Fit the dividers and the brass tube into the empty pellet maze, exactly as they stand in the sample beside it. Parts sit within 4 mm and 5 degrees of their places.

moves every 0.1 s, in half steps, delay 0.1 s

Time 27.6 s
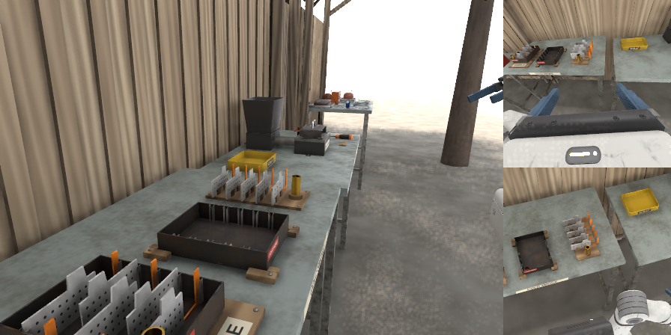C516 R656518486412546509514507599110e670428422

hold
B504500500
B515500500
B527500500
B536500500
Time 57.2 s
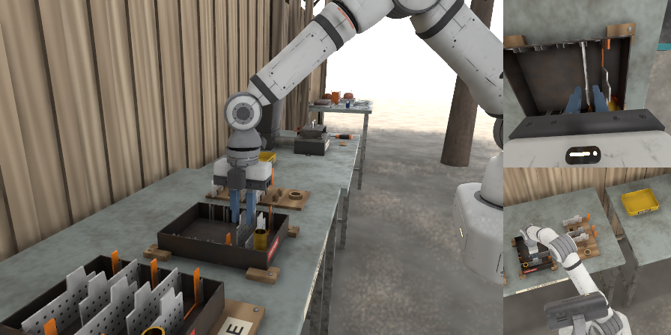C516 R495577415499600500594501467021e571462419

R500496500
R502488501
R501472504
R500450508
R495442524
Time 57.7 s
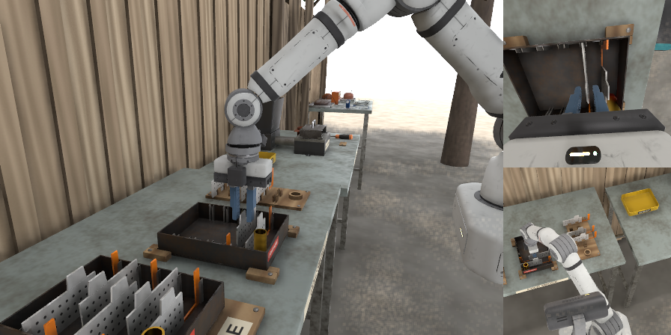C516 R495574415499600500594501467021e572461419

R491452547
R485470573
R484488593
R481496603
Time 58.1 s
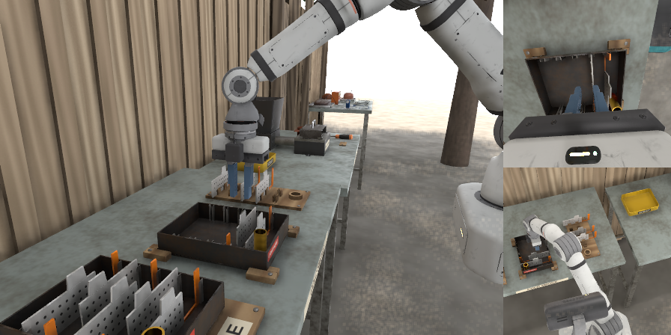C516 R493565424499600500595501467021e574458424

R480500607
R480500607500500500500
R482500605
R480498607
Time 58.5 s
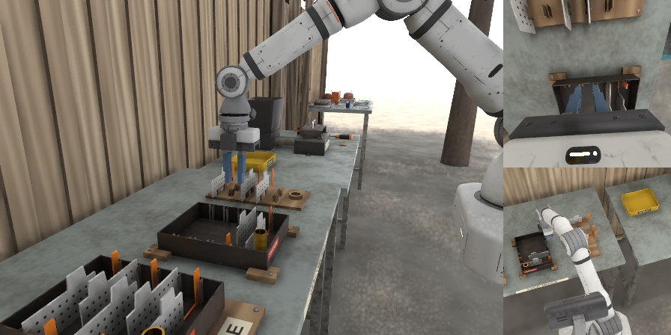C516 R489564445499600500594501467021e572462434

R480500607
R480500607
R480500607
R480500605
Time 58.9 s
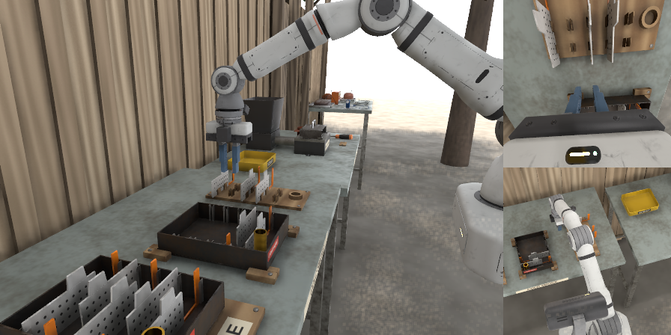C516 R484564468499600500594501467021e568469445

R480500605
R481500601
R484502593
R485504573
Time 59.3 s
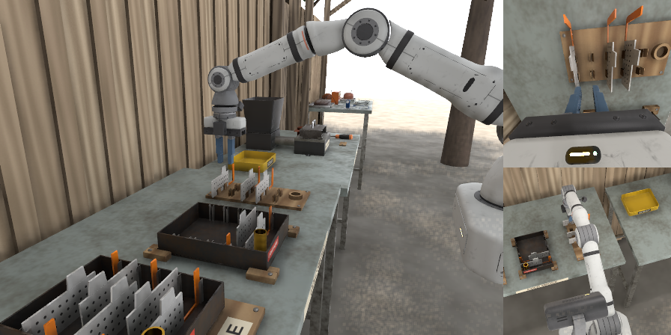C516 R480564489499600500595501467021e565481456

R491506547
R495506524
R498506508
hold
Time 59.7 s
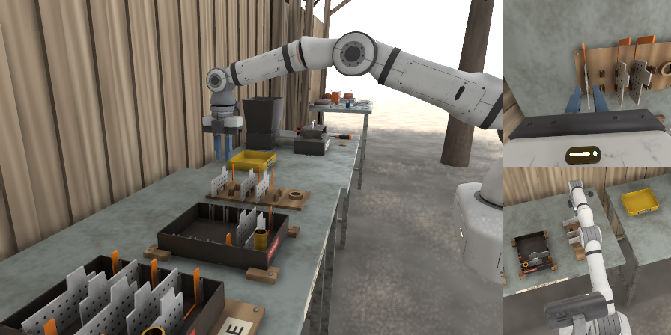C516 R478566500499600500595501467021e562490462

R500502500
hold
hold
hold
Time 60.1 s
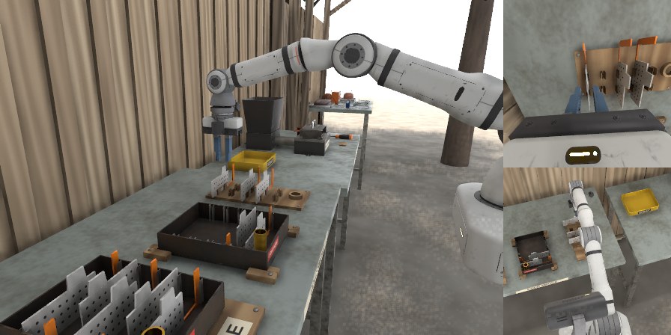C516 R478566501499600500595501467021e562491462

R501504498
R501508498
R500520500
R500530500
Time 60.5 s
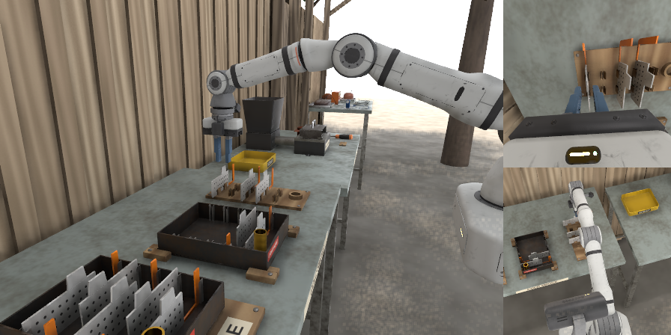C516 R478568500499600500595501467021e562491462

R500536500500502500500
R500534500500502500479
R501526498
R500514500
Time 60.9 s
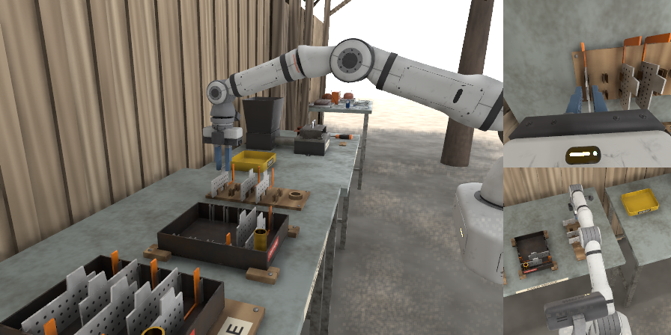C516 R478575500499600500594501466014e561493463

R500504500
hold
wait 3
R500494500
R500482500
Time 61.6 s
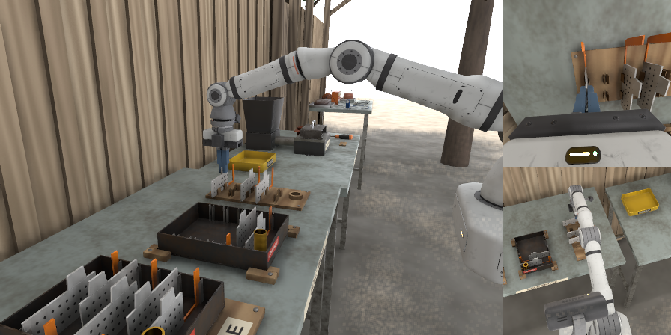C516 R478576500499600500594501467002e561494463

R501456498
R502430494
R501416484500502500500
R500416471500508500500
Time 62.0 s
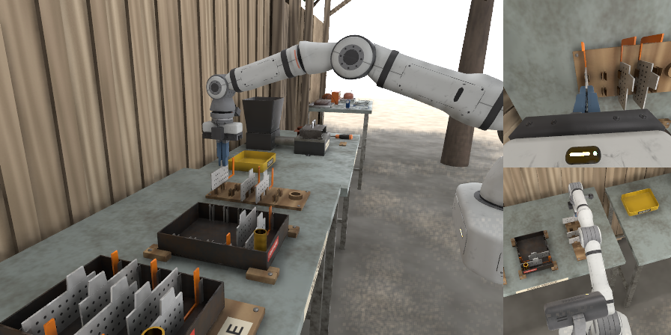C516 R478568500499600500594501467002e562491462

R500438456500524500500
R500460444501542498500
R498482435501560498500
R499494433500572500500
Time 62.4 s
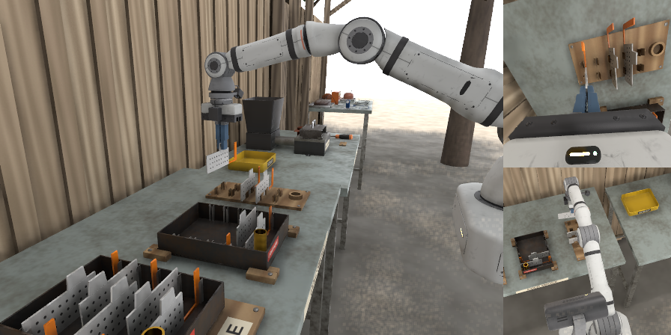C516 R478555492499600500588501452002e564482457

R500498434500578500500
R500498434500582500500
R500500434500582500500
R499498433500582500500
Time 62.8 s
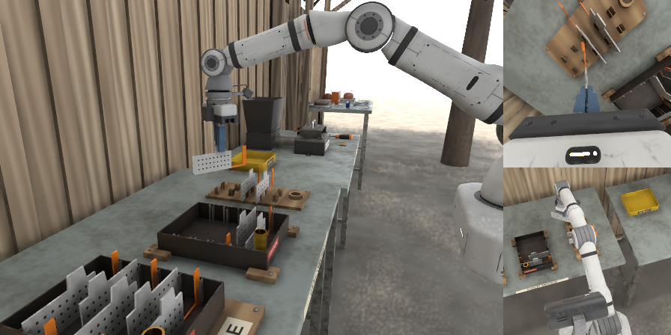C516 R478554478500600501550501413002e565476450

R500498434500582500500
R499498433500582500500
R500500434500582500500
R500498435500584500500
